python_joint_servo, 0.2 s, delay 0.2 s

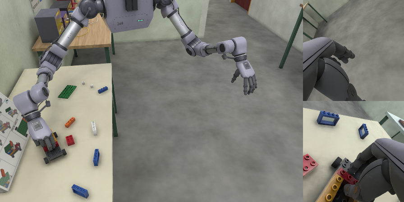R joints 14 47 78 64 -59 -30, 531 -559 52, 7 0 -100, 96 28 7, 14, tips 15 30 124, 22 60 125, 5 59 126, -12 43 56, -28 40 51. L joints 26 26 93 25 -82 1, 592 425 134, 0 0 -100, -100 0 0, 96, tips 15 12 123, 26 -105 124, 5 -106 125, -16 -106 122, -40 -102 103. Torso joints 387. Base. Camera 1337 -413 846, -72 31 -62, 40 92 0
right.servo_j([0.250, 0.821, 1.354, 1.116, -1.028, -0.528])
right.gripper.move(0.014)
right.move_thumb(0.015, 0.030, 0.124)
right.move_index(0.022, 0.060, 0.125)
right.move_middle(0.005, 0.059, 0.126)
right.move_ring(-0.012, 0.043, 0.056)
right.move_little(-0.028, 0.040, 0.051)
left.servo_j([0.451, 0.447, 1.628, 0.443, -1.427, 0.024])
left.gripper.move(0.096)
left.move_thumb(0.015, 0.012, 0.123)
left.move_index(0.026, -0.105, 0.124)
left.move_middle(0.005, -0.106, 0.125)
left.move_ring(-0.016, -0.106, 0.122)
left.move_little(-0.040, -0.102, 0.103)
torso.move(0.387)
base.move(0.000, 0.000, 0.000)

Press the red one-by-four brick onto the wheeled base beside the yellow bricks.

right.servo_j([0.249, 0.819, 1.353, 1.116, -1.027, -0.529])
right.gripper.move(0.027)
right.move_thumb(0.015, 0.024, 0.124)
right.move_index(0.023, 0.066, 0.125)
right.move_middle(0.005, 0.067, 0.126)
right.move_ring(-0.012, 0.040, 0.063)
right.move_little(-0.027, 0.038, 0.057)
